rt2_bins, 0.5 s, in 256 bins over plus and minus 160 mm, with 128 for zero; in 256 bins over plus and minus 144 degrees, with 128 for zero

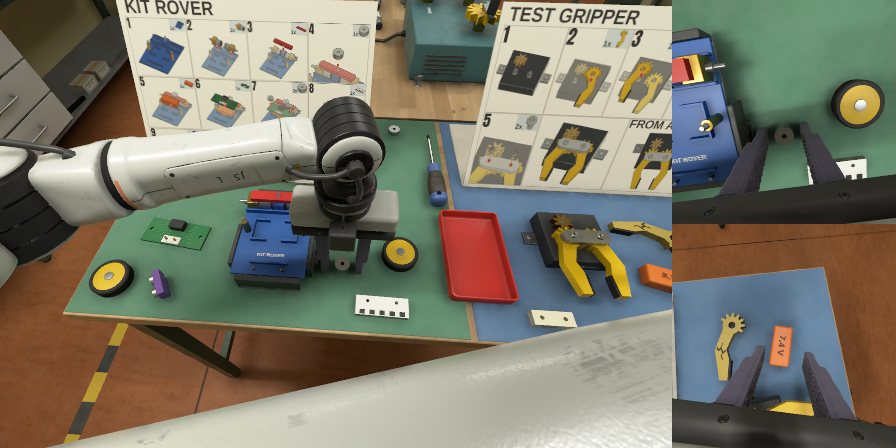R 242 -549 84, -21 -34 -92, -85 53 0, 52. L 363 -70 14, 0 0 -100, -27 -96 0, 43. Base. Head -11 56. Camera 140 -14 471, 55 -11 -83, -20 -98 0

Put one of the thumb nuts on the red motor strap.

0 128 128 128 128 128 128 152 128 128 128 128 128 128 228 128 128 128 128 128
